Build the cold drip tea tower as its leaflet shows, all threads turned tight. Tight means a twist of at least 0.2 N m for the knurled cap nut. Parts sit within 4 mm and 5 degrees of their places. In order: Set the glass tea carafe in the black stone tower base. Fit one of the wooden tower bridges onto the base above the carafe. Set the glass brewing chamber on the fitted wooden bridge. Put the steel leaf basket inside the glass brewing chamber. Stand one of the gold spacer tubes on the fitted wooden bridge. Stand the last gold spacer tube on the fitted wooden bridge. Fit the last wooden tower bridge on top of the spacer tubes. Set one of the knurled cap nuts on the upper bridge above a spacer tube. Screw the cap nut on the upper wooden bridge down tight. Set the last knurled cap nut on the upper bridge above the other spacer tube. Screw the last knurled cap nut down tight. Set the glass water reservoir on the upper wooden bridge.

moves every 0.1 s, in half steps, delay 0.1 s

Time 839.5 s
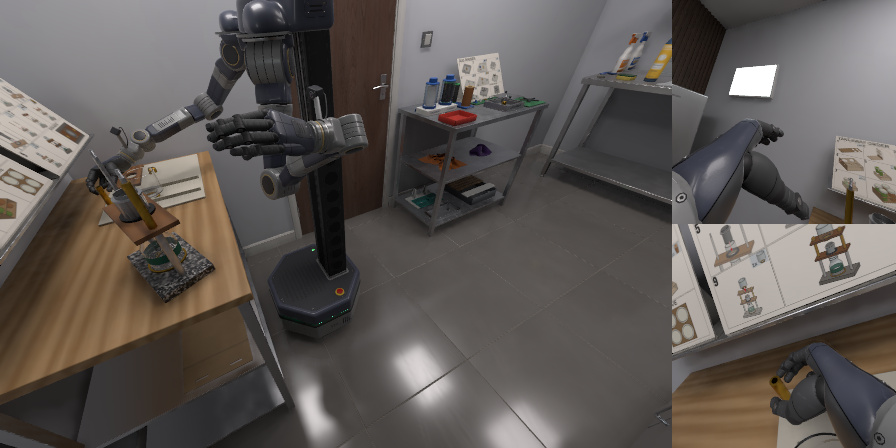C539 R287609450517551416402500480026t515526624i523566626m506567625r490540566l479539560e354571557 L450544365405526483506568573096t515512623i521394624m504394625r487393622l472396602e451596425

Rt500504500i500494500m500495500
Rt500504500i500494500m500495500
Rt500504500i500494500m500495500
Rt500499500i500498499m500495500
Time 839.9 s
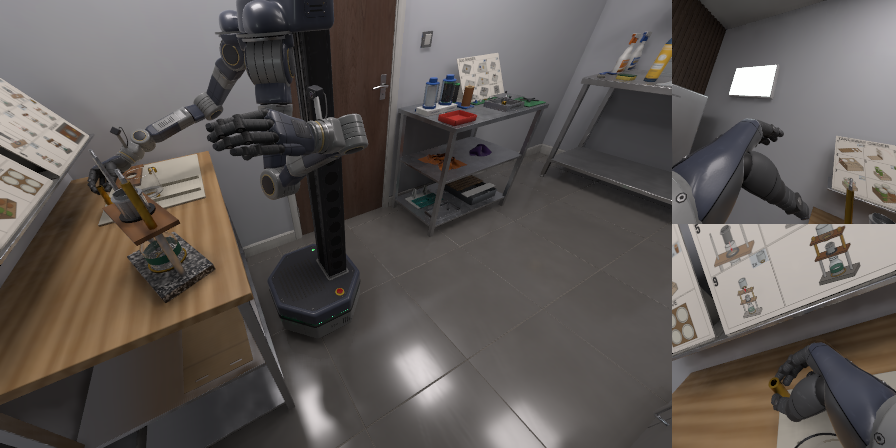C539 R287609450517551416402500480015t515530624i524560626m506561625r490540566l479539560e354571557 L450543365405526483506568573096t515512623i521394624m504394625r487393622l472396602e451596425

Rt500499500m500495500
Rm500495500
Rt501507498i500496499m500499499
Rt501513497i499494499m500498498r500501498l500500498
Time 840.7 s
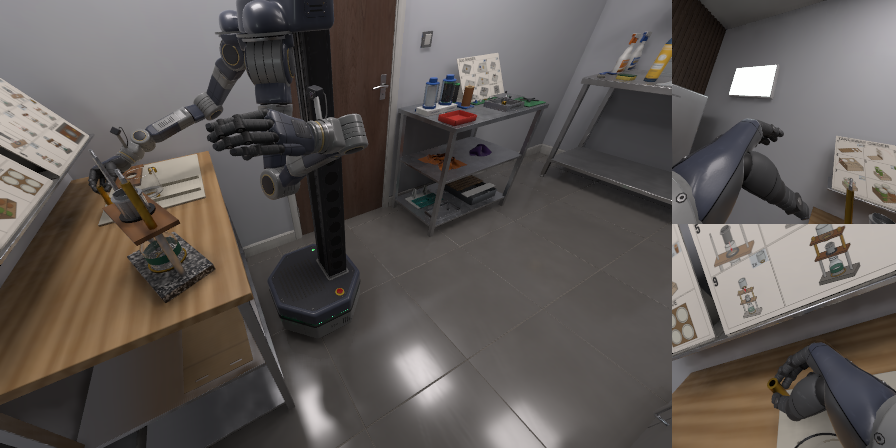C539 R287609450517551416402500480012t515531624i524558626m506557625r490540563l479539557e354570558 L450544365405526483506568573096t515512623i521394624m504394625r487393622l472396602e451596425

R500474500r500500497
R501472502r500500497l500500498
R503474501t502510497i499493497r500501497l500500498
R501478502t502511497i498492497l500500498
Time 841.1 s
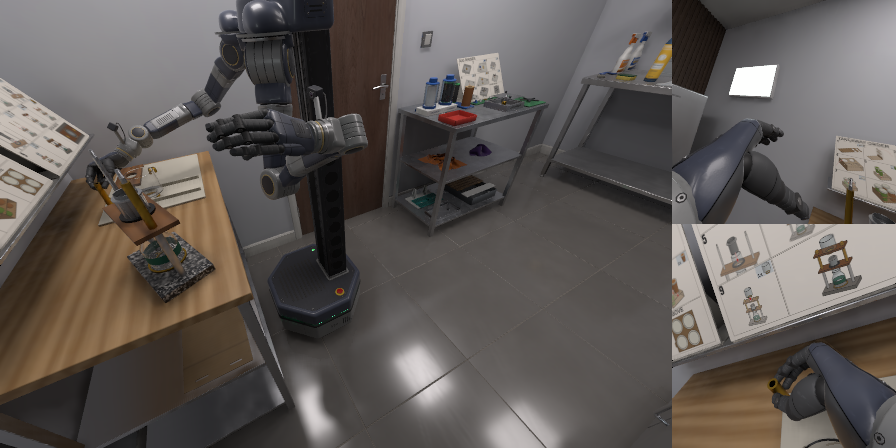C539 R287604450517551416402500480011t514531624i524558626m506556624r490540559l479540554e351566560 L450544365405526483506568573096t515512623i521394624m504394625r487393622l472396602e451596425

R503486501t502513496i498492497m500497499r500501498l500501498
Ri498491497m500496499
Rr499501499l500501499
Rt503512497l500501499
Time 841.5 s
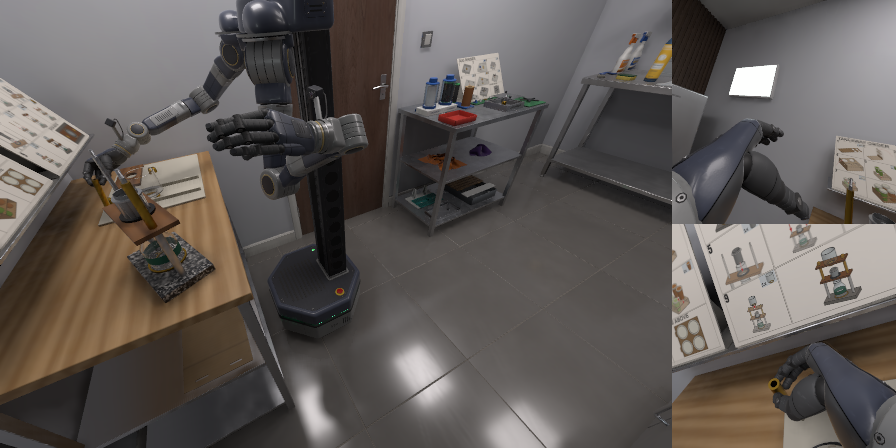C539 R287602450517551416402500480010t514532624i524558626m506557625r490541557l479541552e351565560 L450544365405526483506568573096t515512623i521394624m504394625r487393622l472396602e451596425

R504496500
R516486495t504512497r500502499e485474506
R528474488
R533470485e466436509
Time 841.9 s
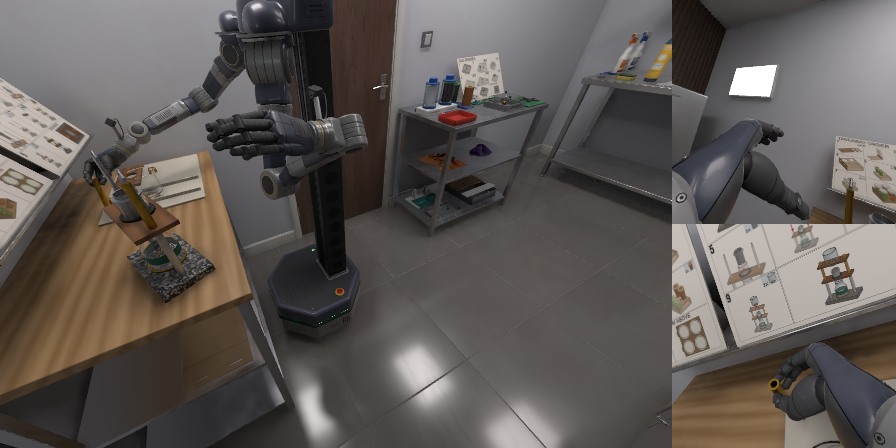C539 R289600449517551416402500480010t514532624i524558626m506556625r490543556l478542551e347558562 L450543365405526483506568573096t515512623i521394624m504394625r487393622l472396602e451596425

R534472482e483466503
R535472481e507514500
R534472482e522542498
R536464479
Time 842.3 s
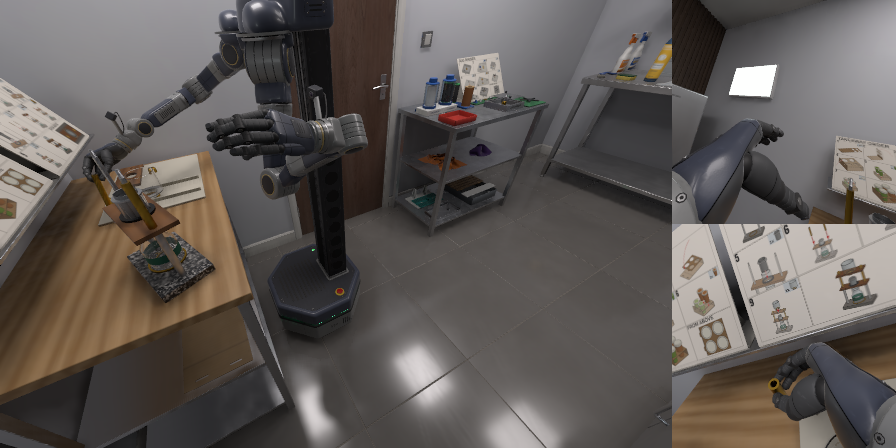C539 R296594445517551416402500480010t514531624i524558626m506556625r490543556l478542551e348559563 L450544365405526483506568573096t515512623i521394624m504394625r487393622l472396602e451596425

R552446467
R564432455i498490496m500497498
R568424453
R565424452e494510459
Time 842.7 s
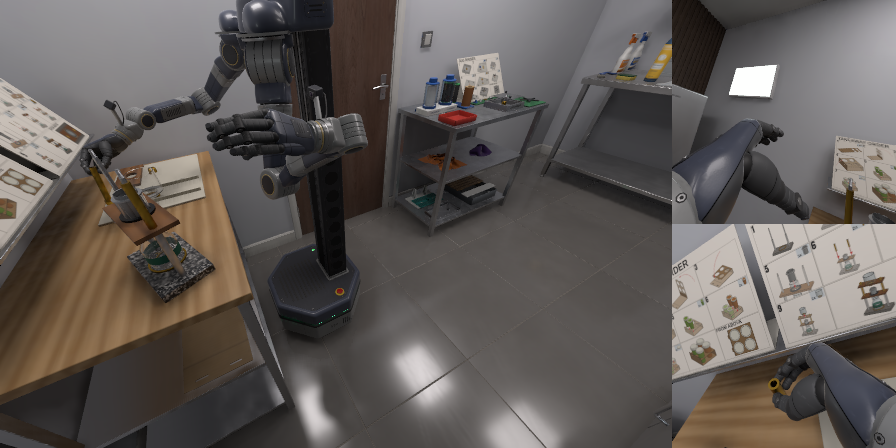C539 R307582436517551416402500480010t514531624i524557626m506556625r490543556l478542551e352569557 L450543365405526483506568573096t515512623i521394624m504394625r487393622l472396602e451596425

R563424453e483494455
R563422453500496500500e472478452
R562420452502486499500e458452453
R559418451506476499500
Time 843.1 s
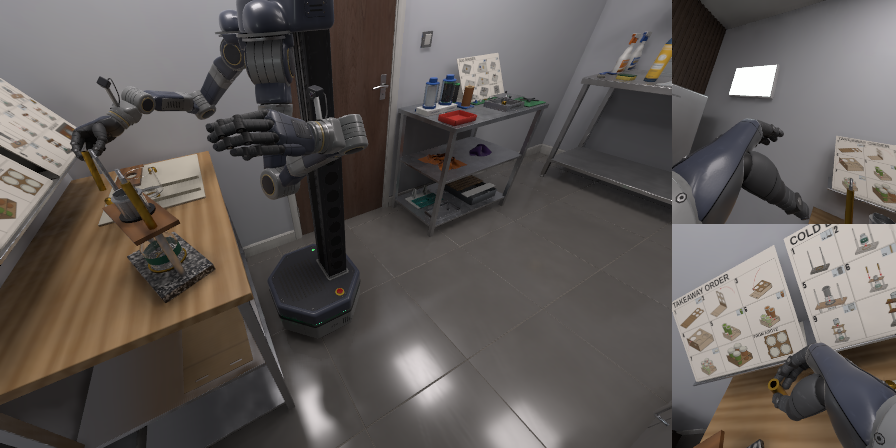C539 R321565425519551416403500478010t514531624i524557625m506556624r490543556l478542551e346564547 L450544365405526483506568573096t515512623i521394624m504394625r487393622l472396602e451596425

R557418450509470499500
R555420451510466501500
R555420451511464503500
R554418450511464503500
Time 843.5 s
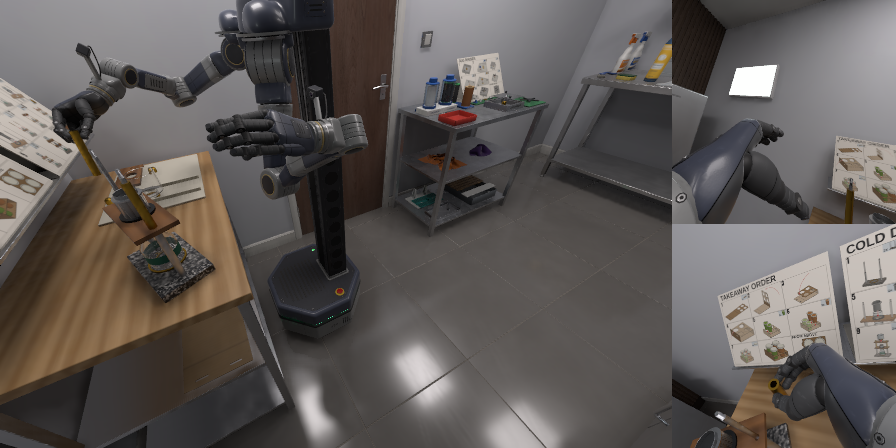C539 R334548414538557427410503456010t514531624i524557625m506556624r490543556l478542551e337545535 L450544365405526483506568573096t515512623i521394624m504394625r487393622l472396602e451596425

R556416449510464501500t505513496i498490496m500498499e488422428
R555420451510468501500e497426425
R550432459506474503500e506444431
R541448467504480502500e510458443
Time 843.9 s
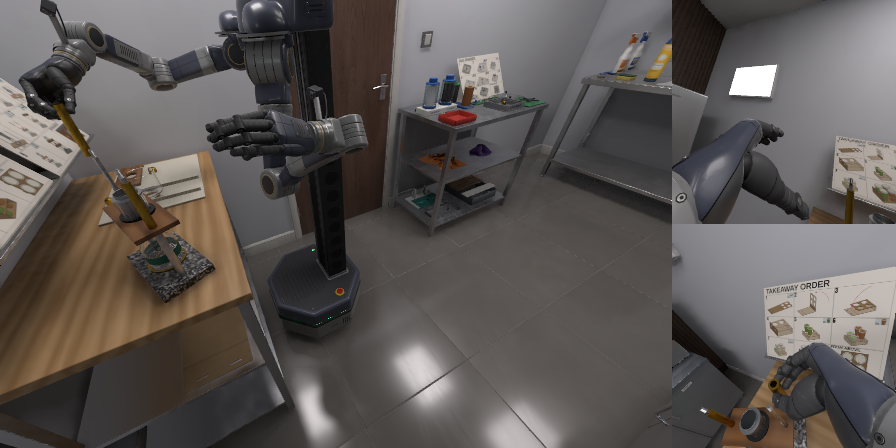C539 R346530403554563444425506435010t515531624i524557625m506556624r490543556l478542551e335530519 L450544365405526483506568573096t515512623i521394624m504394625r487393622l472396602e451596425

R531468475503488501500
R523482484501494502500
R510494494
R503498501500500500500
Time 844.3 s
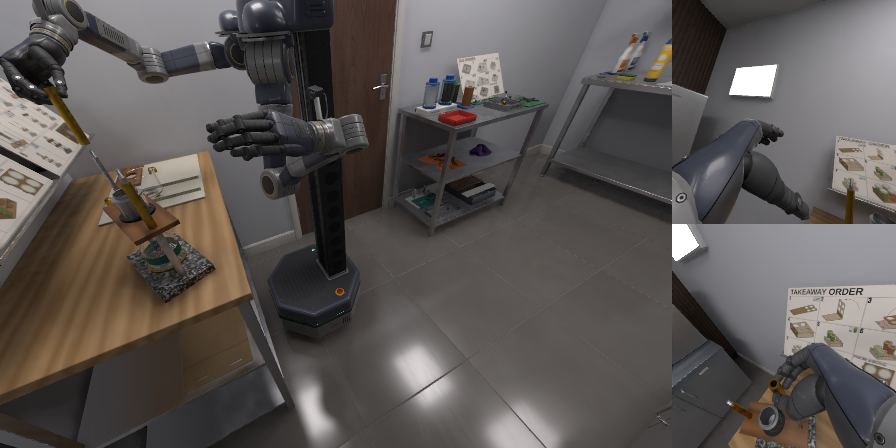C539 R352525397557565450430507428010t515531624i524557625m506556624r490543556l478542551e337526512 L450544365405526483506568573096t515512623i521394624m504394625r487393622l472396602e451596425

hold
R500498504
hold
hold
R500498507
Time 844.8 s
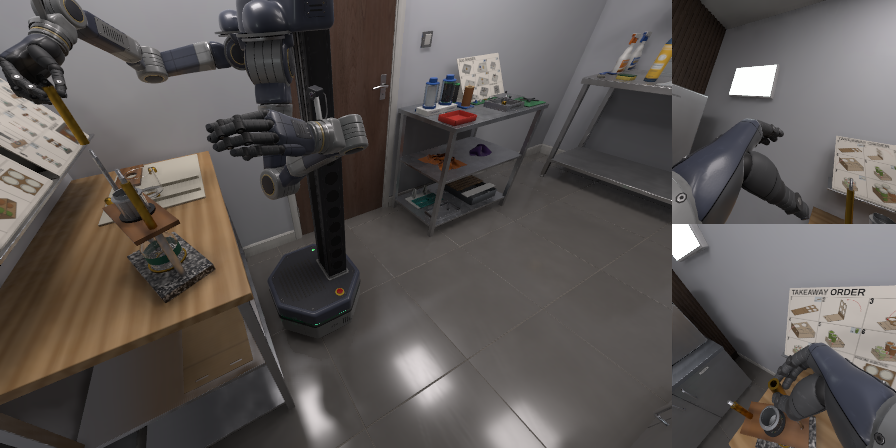C539 R352525397557565450430507429010t515531624i524557625m506556624r490543556l478542551e337526512 L450544365405526483506568573096t515512623i521394624m504394625r487393622l472396602e451596425

hold
hold
hold
R502504503499498498500t504512497i497489496m500498500
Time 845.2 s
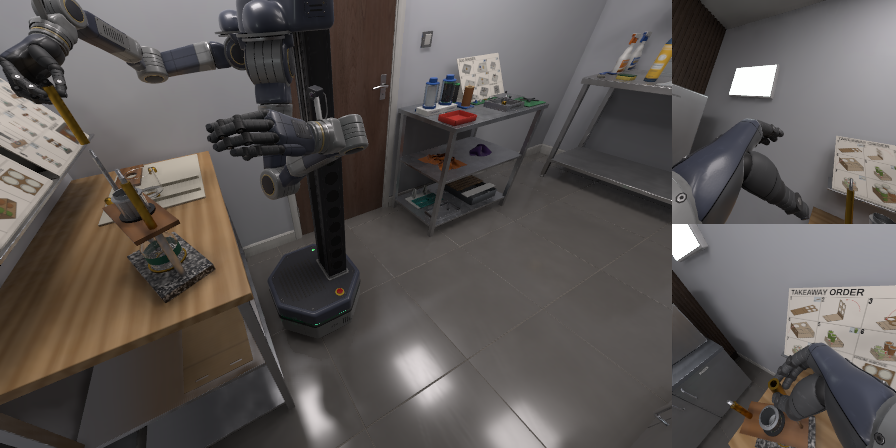C539 R352525397557565450430507429010t515531624i524557625m506556624r490543556l478542551e337526513 L450544365405526483506568573096t515512623i521394624m504394625r487393622l472396602e451596425

R500512504
R499516505499500498500
R500516504499500498500
R502514503
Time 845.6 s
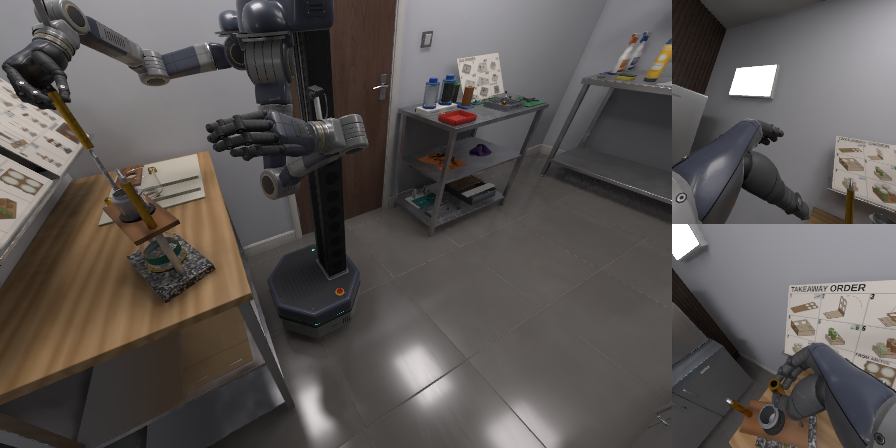C539 R352528398559564450431508428010t515531624i524557626m506556625r490543556l478542551e337529513 L450544365405526483506568573096t515512623i521394624m504394625r487393622l472396602e451596425

R502512503
R500512504
hold
Rt498510497i500496499m500495498
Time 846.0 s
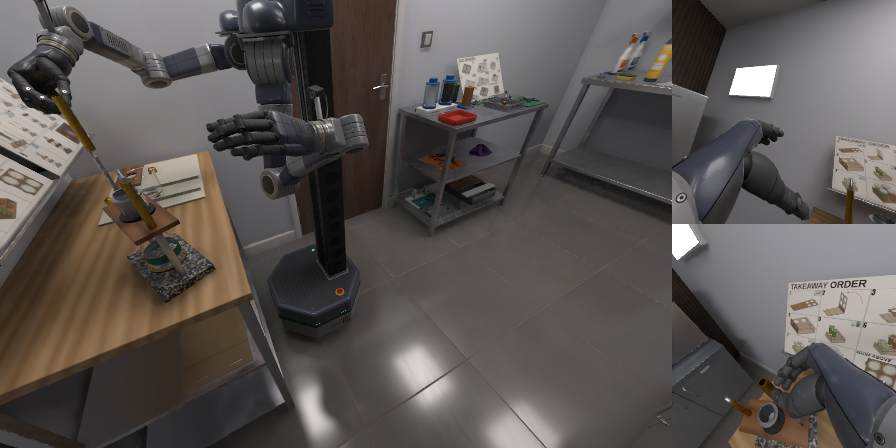C539 R352530398559564450431508428000t518539623i522550623m506555625r490543556l478542551e337530514 L450544365405526483506568573096t515512623i521394624m504394625r487393622l472396602e451596425

hold
Rt497498502i501502502m500498501r500497510l501497509
Rt498498502i501499501m500499502
Rt499500502r500498508
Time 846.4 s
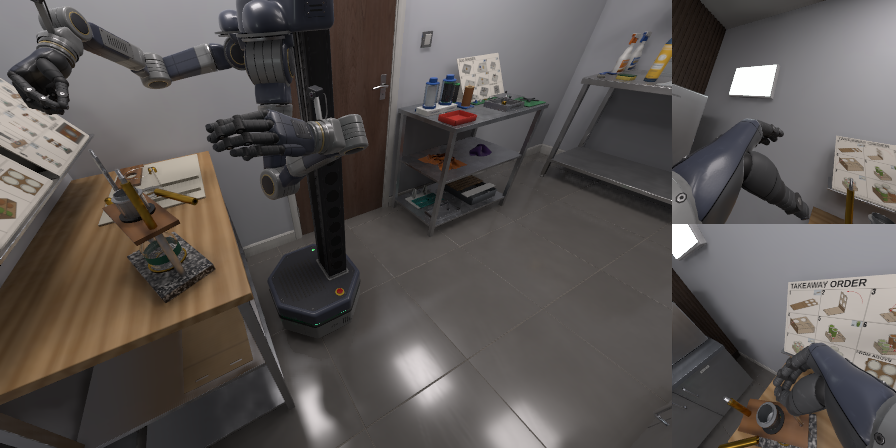C539 R352530398559564450431508428000t515539624i524552625m506551625r490540564l479539558e337530514 L450544365405526483506568573096t515512623i521394624m504394625r487393622l472396602e451596425

Rt500503500i500498500
Rt500503500i499500500
Rt501505498i499498499m500497498r500500499l500501499
Rt501510496i499495498m500495497r500500497l500500498
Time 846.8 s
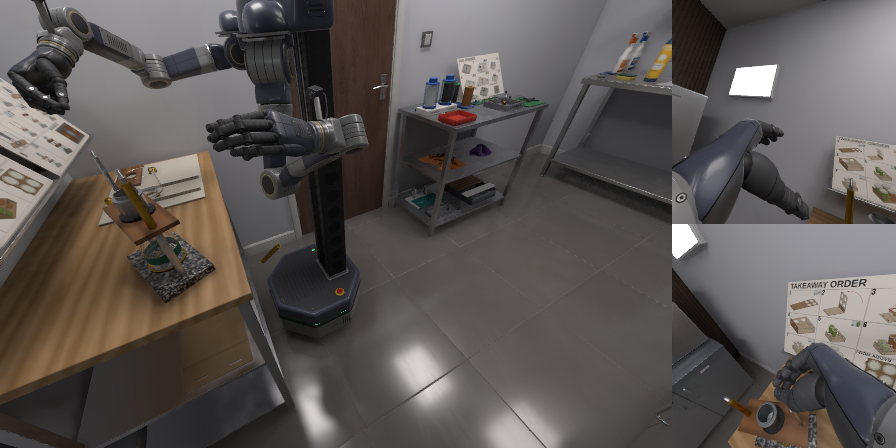C539 R352530398559564450431508428000t515541624i523551625m506550625r490540566l479539559e337530514 L450544365405526483506568573096t515512623i521394624m504394625r487393622l472396602e451596425

R502498503t501511496i499494498m499495497l501500497
Rt500503500i500498500m500498500r500500497l501501497
Rt500502500i499499500r500500497l501501497
hold
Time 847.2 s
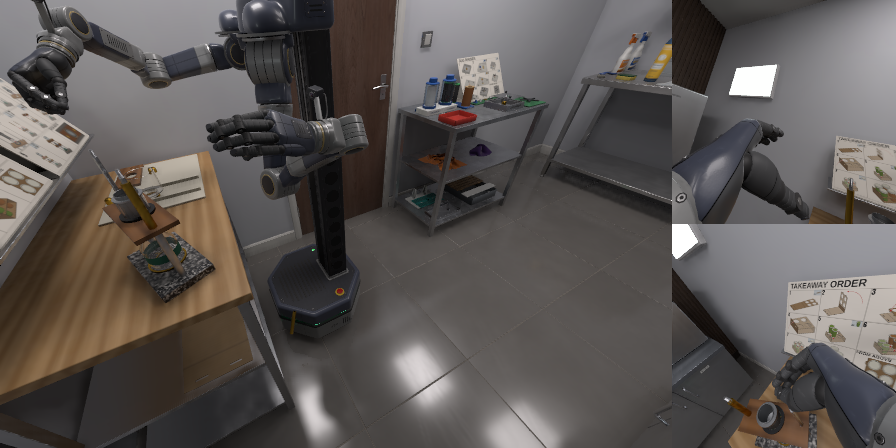C539 R352530398559564450431508428000t515541624i524550625m506550625r490540562l479540556e337530514 L450544365405526483506568573096t515512623i521394624m504394625r487393622l472396602e451596425

Rt500504499m500499499r500501498l500501499
Rr500501500
Rl500500501
Ri500498499
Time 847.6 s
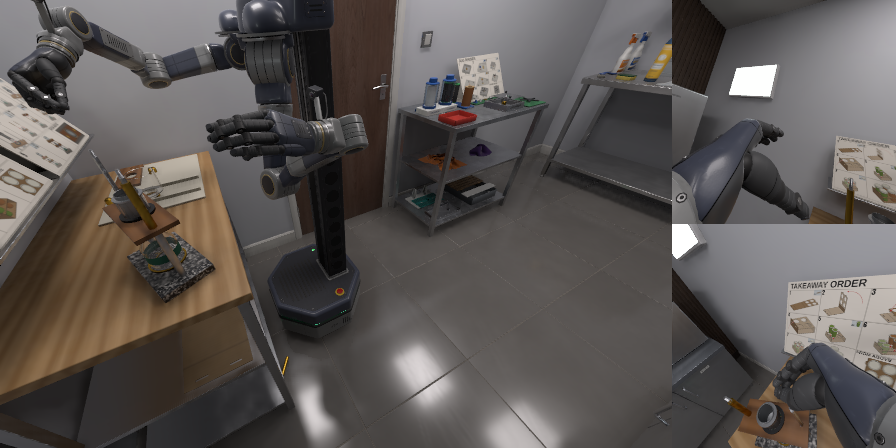C539 R352530398559564450431508428000t515541625i523550625m507550625r490541561l479540555e337530514 L450544365405526483506568573096t515512623i521394624m504394625r487393622l472396602e451596425

hold
hold
Rm499498499
hold
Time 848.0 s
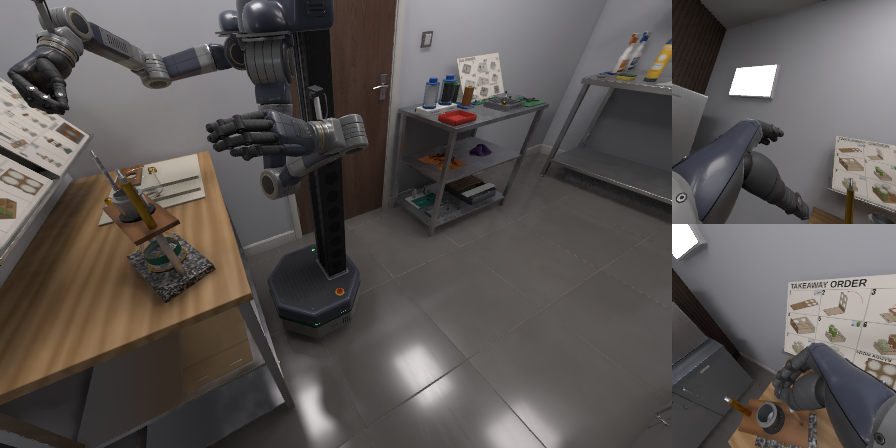C539 R352530398559564450431508428000t515542625i524550625m506551625r490541561l479540556e337530514 L450544365405526483506568573096t515512623i521394624m504394625r487393622l472396602e451596425

Rl500500499
Rm500498499
hold
hold
